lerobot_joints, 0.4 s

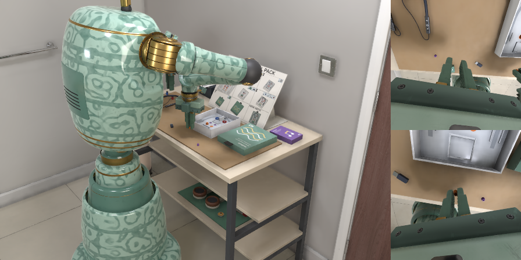R joints 84 22 -112 122 88 -90 -72, 315 -63 60, 0 0 -100, 43 -90 1, 8. L joints 55 39 -59 129 116 -141 -59, 375 161 150, 1 1 -100, -14 -99 -1, 17. Torso joints 274. Base. Camera -641 -1323 844, 55 70 -45, 79 -62 -1
{"right_j1.pos": 83.9, "right_j2.pos": 21.8, "right_j3.pos": -112.0, "right_j4.pos": 121.6, "right_j5.pos": 88.1, "right_j6.pos": -90.2, "right_j7.pos": -72.2, "right_grip.pos": 8, "left_j1.pos": 54.9, "left_j2.pos": 39.4, "left_j3.pos": -58.8, "left_j4.pos": 128.6, "left_j5.pos": 115.6, "left_j6.pos": -140.5, "left_j7.pos": -58.9, "left_grip.pos": 15, "t1.pos": 273.9, "forward.pos": 0.0, "left.pos": 0.0, "turn_left.pos": 0.0}

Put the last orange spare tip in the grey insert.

{"right_j1.pos": 86.3, "right_j2.pos": 22.8, "right_j3.pos": -106.8, "right_j4.pos": 105.0, "right_j5.pos": 96.4, "right_j6.pos": -86.7, "right_j7.pos": -73.7, "right_grip.pos": 7, "left_j1.pos": 54.9, "left_j2.pos": 39.4, "left_j3.pos": -58.8, "left_j4.pos": 128.6, "left_j5.pos": 115.7, "left_j6.pos": -140.5, "left_j7.pos": -58.9, "left_grip.pos": 15, "t1.pos": 273.9, "forward.pos": 0.0, "left.pos": 0.0, "turn_left.pos": 0.0}
